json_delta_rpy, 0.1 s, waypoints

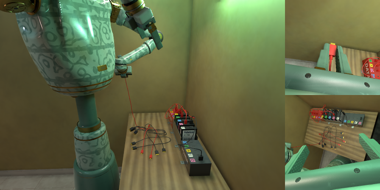R 371 21 689, 11 62 -78, 80 -52 -30, 110. L -11 393 439, -38 75 -54, 89 46 1, 15. Base. Camera 645 -542 700, -46 82 -34, 88 48 -2

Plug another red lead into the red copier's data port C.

{"right": {"position": {"x": -0.9, "y": 0.2, "z": 0.5}, "rotation": {"roll": -0.1, "pitch": -0.1, "yaw": 0.3}}, "left": {"position": {"x": 0.0, "y": 0.0, "z": 20.0}, "rotation": {"roll": 0.1, "pitch": 0.1, "yaw": 0.1}, "grip": 0.00}}
